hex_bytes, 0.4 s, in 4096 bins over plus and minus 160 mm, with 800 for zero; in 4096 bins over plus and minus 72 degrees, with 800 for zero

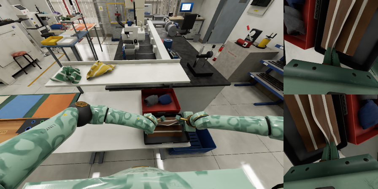R 268 617 299, -13 91 41, -1 -41 91, 3. L 48 617 289, 8 90 42, 7 42 -91, 3. Base. Head -3 48. Camera 687, 0 74 67, 100 0 0

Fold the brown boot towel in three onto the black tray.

7E66648507327F87F6F527FB99C8488CF7F780BF27800800800800800
